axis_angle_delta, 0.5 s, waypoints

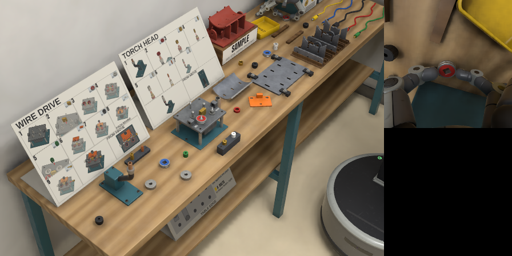R -89 -745 872, -13 -5 -99, 36 -93 0, 31, tips 0 -30 158, 30 125 157, 0 24 160, -30 121 161. Base. Camera 1870 409 2221, -55 -49 -68, -66 75 0

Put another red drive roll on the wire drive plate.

position: 0.1 0.0 1.8; gripper: 1.4; thumb: 0.0 0.6 -0.2; index: 0.0 -1.3 1.0; middle: 0.0 -0.7 -0.3; ring: 0.0 -0.4 0.3
base: 0.0 0.0 0.0
